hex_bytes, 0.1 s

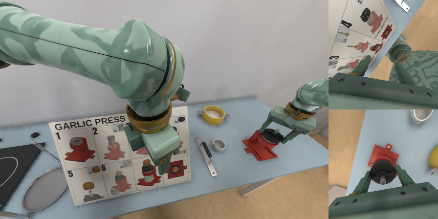R 460 398 289, 0 100 0, -73 0 68, 67. L -23 261 133, 0 100 0, 52 0 -85, 70. Base. Head 4 41. Camera 511, 0 66 75, 100 0 0

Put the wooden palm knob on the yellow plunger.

80080080080080080085F8008008008008008005E0800800800800800
